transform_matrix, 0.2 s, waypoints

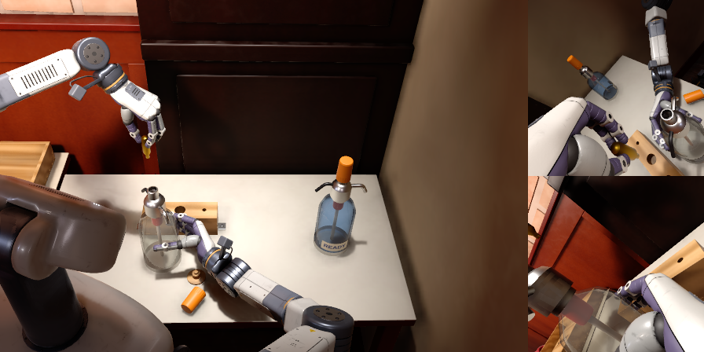R 513 187 871, -34 94 0, 94 34 0, 89, tips 15 -8 124, 20 97 127, 4 96 126, -13 96 123, -28 104 102. L 574 256 1094, 0 0 -100, -20 98 0, 10, tips 16 -34 124, 24 -59 125, 6 -59 125, -10 -43 56, -22 -42 50. Base. Camera -170 -382 1884, 66 30 -69, 44 -90 4
right matrix: -0.002 0.940 -0.340 0.513 0.002 0.340 0.940 0.187 1.000 0.002 -0.002 0.871; gripper: 0.089; thumb: 0.015 -0.008 0.124; index: 0.020 0.097 0.127; middle: 0.004 0.096 0.126; ring: -0.013 0.096 0.123; little: -0.028 0.104 0.102
left matrix: -0.980 -0.197 0.001 0.574 -0.197 0.980 -0.002 0.256 -0.001 -0.002 -1.000 1.094; gripper: 0.010; thumb: 0.016 -0.034 0.124; index: 0.024 -0.059 0.125; middle: 0.006 -0.059 0.125; ring: -0.010 -0.043 0.056; little: -0.022 -0.042 0.050
base: 0.000 0.000 0.000

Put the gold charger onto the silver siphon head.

right matrix: 0.001 0.941 -0.340 0.513 0.002 0.340 0.941 0.186 1.000 -0.001 -0.002 0.871; gripper: 0.074; thumb: 0.015 0.019 0.127; index: 0.020 0.092 0.128; middle: 0.005 0.080 0.126; ring: -0.012 0.091 0.124; little: -0.029 0.105 0.102
left matrix: -0.998 -0.059 0.001 0.534 -0.059 0.998 -0.002 0.218 -0.001 -0.002 -1.000 1.100; gripper: 0.000; thumb: 0.017 -0.049 0.119; index: 0.022 -0.051 0.122; middle: 0.006 -0.051 0.122
